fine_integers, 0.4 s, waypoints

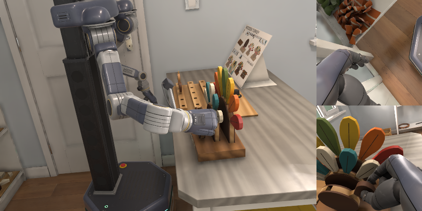R 467 -470 897, 3 81 -59, 100 2 7, 1, tips 15 35 124, 16 57 125, 7 45 63, -10 43 56, -22 42 51. L 92 359 563, -42 0 -91, -91 0 42, 96, tips 15 12 123, 21 -106 124, 4 -106 125, -13 -107 122, -28 -104 102. Base. Camera 470 -1275 1310, -17 90 -40, 99 13 -11
46701,-47001,89670,-16308,-17144,-8971,88,1517,3508,12415,1593,5688,12535,661,4503,6283,-995,4335,5570,-2193,4205,5110,9200,35919,56265,19822,-19809,-4393,9600,1505,1205,12306,2107,-10569,12422,399,-10623,12529,-1252,-10689,12155,-2812,-10438,10221,0,0,0

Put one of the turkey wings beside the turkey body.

46559,-46204,89223,-16355,-17203,-8923,0,1688,4950,11950,1876,4397,12065,654,4444,6335,-1023,4275,5581,-2157,4209,5125,9192,35916,56268,19821,-19808,-4390,9600,1505,1205,12306,2107,-10569,12422,400,-10623,12529,-1252,-10689,12155,-2812,-10438,10221,-1,7,5
